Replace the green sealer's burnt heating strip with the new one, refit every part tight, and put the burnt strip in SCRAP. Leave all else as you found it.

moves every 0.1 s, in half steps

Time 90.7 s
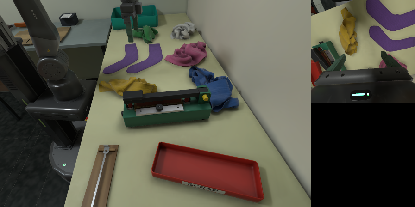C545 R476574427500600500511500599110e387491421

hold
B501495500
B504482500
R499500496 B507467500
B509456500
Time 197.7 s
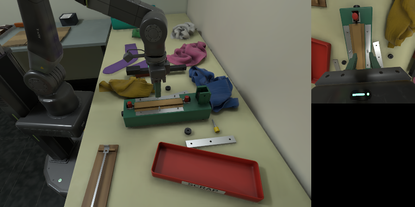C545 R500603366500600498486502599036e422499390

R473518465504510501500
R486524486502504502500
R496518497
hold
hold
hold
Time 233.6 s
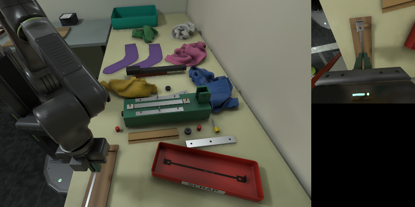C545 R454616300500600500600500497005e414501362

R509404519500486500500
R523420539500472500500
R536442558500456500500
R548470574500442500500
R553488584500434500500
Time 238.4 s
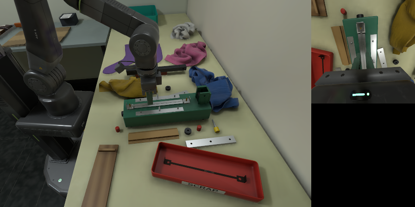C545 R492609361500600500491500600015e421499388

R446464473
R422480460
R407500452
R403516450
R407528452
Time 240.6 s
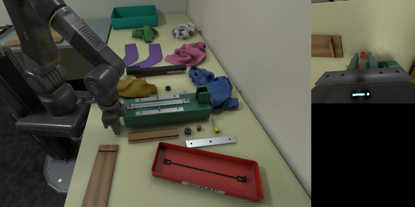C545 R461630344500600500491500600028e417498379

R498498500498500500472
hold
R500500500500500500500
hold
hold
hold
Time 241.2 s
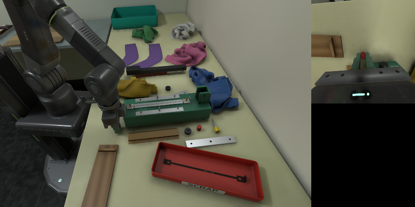C545 R461630344500600500491500600015e417498379

R498482502
R498460502
R501432504
R507412509
R521406525
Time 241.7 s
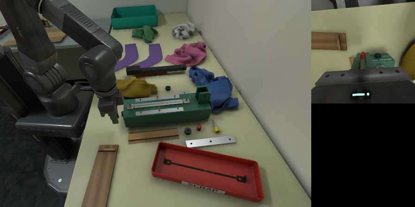C545 R462614345500600500491500600015e406494384

R534414542
R548440558
R555470563
R540502547
R519522524
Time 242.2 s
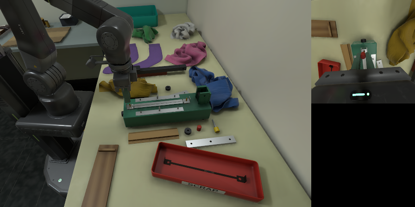C545 R473604359500600499491500600015e403493389

R505520507
R500508502
hold
hold
R498506500
R498512500
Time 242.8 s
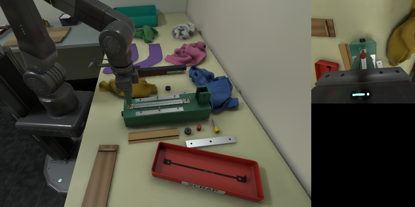C545 R474607359500600500491500600015e405494389

R500516500
R500516500
R500518500
R498518500
R498518500
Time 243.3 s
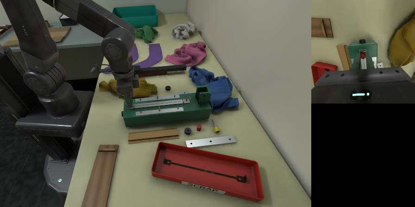C545 R474611359500600500491500600015e408494388

R498522500
R500528500
R500534500
R498532500
R498526500
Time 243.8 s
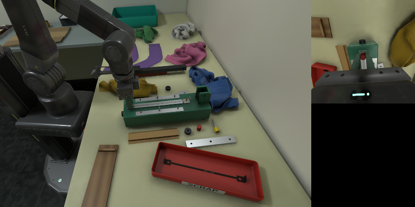C545 R474613359500600500490500600016e409495388

hold
hold
R498516500
R498508500
R498502500
R498496500
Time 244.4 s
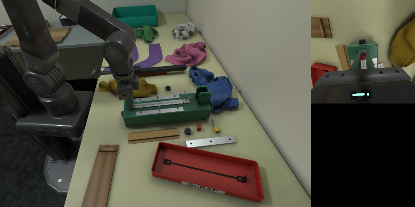C545 R474613359500600500491500600015e409495388

R498494500
hold
hold
R498494500500500500513
hold
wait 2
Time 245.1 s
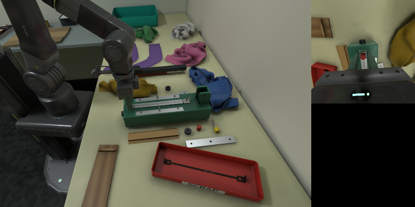C545 R474612359500600500491500600028e409494388

hold
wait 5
R500484500
R502466500
R516450496
R535444491
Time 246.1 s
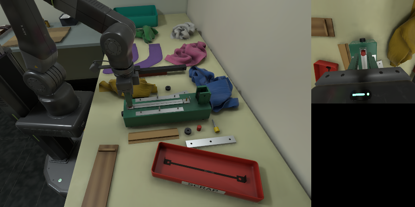C545 R475606359500600500491500600028e406494389

R564466483
R590496476
R603514472
R603514472
R603512472
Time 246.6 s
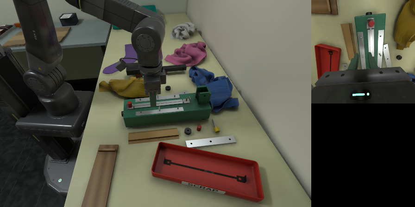C545 R499603353500600500491500600028e424500385

R602510475
R602510475
R601512473
R597520473
R592530476
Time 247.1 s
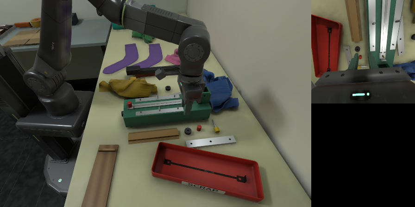C545 R527607345499600500491500600028e448514379

R570552481
R545568488
R520562495
R506542499
R498520500
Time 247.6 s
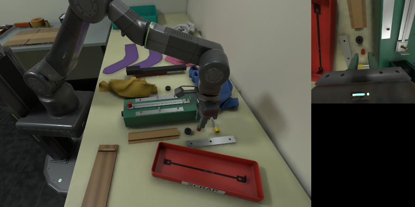C545 R538622342500600500491500600028e460526376

hold
hold
hold
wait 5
R498512502
R498526502
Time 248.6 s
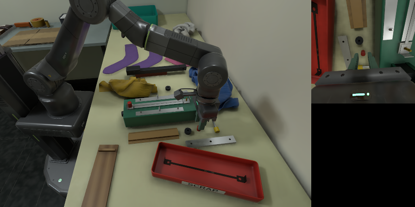C545 R538625342500600500491500600028e461527376

R498532500
R498528500
R498514500
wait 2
R498498500500500500472
hold
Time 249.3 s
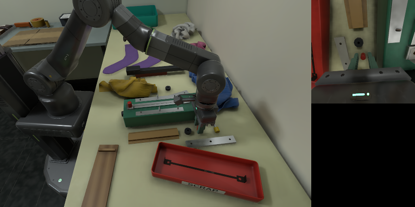C545 R538630342500600500491500600028e462529376

hold
hold
hold
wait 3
R498484502
R498468502
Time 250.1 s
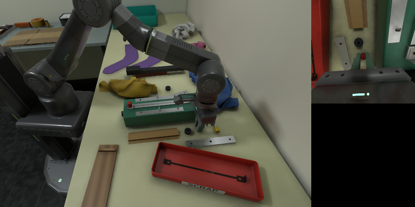C545 R538629342500600500491500600015e462528376

R498444502
R497426506
R490414519
R482414535
R471430556
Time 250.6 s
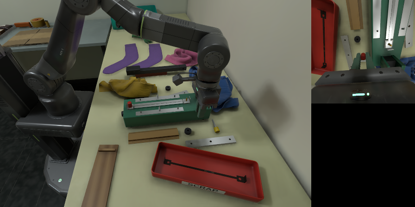C545 R536609346500600500491500600015e455520379

R465450571
R463472575
R467494569
R478512547
R489522522
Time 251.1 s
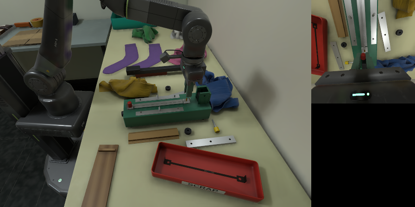C545 R528603363500600500490500600015e445511388

R495518505
hold
hold
hold
R500504500
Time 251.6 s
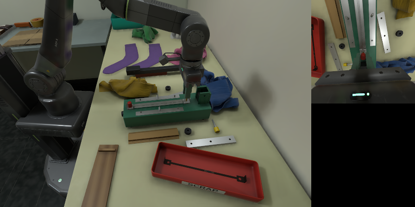C545 R527606364500600500491500600015e445512388

R500510500
R498514500
R498516500
R498518500
R498518500
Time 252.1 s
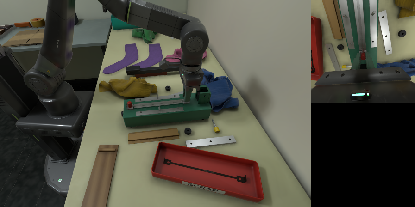C545 R528611364500600500491500600015e447513388

R498518500
R498522500
R498530500
R498534500
R498534500
